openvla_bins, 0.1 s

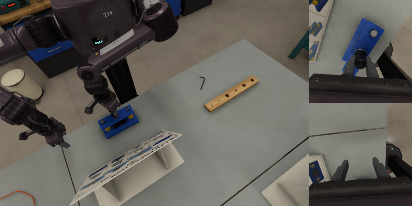R -414 169 804, 9 52 85, -50 -71 49, 60. L -199 41 834, 9 53 85, -81 -46 37, 24. Base. Camera 856, -9 -52 -85

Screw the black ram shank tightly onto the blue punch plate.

128 128 128 128 128 128 139 128 128 128 132 150 164 0 128 128 128
